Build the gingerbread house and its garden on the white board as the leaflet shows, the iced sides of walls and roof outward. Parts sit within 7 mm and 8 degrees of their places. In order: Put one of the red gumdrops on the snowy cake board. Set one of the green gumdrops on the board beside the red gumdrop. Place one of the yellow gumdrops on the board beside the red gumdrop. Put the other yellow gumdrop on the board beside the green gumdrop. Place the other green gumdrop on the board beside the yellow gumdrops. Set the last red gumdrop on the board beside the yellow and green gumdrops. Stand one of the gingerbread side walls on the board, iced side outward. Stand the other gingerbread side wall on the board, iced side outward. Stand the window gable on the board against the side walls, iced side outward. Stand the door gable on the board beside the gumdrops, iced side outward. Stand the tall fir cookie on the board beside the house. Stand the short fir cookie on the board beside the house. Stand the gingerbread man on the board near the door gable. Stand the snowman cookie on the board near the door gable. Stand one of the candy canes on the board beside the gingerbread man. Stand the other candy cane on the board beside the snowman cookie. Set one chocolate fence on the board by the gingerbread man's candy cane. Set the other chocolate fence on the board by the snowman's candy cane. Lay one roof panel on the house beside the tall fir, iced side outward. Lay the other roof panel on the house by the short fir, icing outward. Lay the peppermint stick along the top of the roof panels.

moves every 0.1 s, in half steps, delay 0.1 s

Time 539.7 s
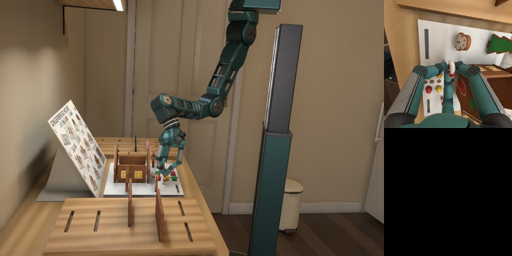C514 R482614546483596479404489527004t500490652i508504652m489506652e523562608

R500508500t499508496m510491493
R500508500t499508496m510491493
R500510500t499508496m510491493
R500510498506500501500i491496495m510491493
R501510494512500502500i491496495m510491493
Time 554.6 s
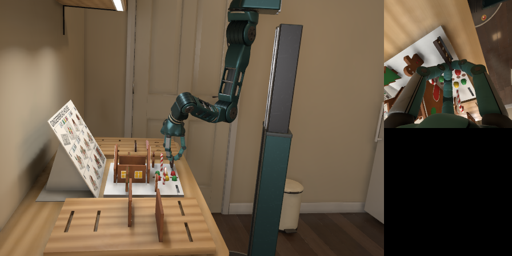C514 R486613585501600493564494424003t500494652i514508652m494504652e540569624

R500496500
hold
hold
hold
hold
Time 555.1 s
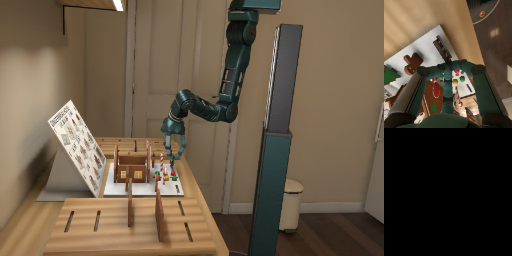C514 R486612585502600491564492424003t500494652i514508652m494504652e540569624

R500502500503500496500
R498506498505500493500
R497510495508498491500
R496512497507498493500
R498510498505500497500
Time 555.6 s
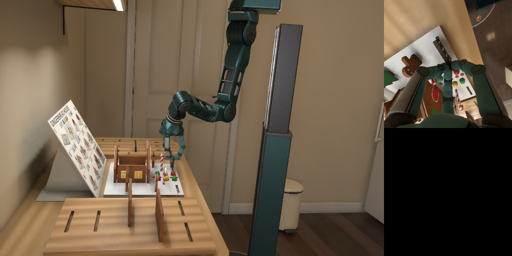C514 R486614585507600496564492424003t500494652i514508652m494504652e538569621

R500510500
R502510500
R502508502
R499504504
R500506502504500501500
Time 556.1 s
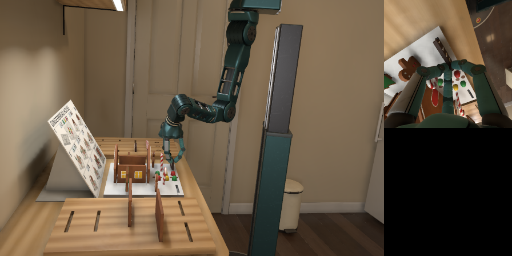C514 R486616585507600497564493424003t500494652i514508652m494504652e538569621

R500508498506500501500
R501508496508500502500
R501510496510500502500
R501510494510500502500
R501508496506500501500
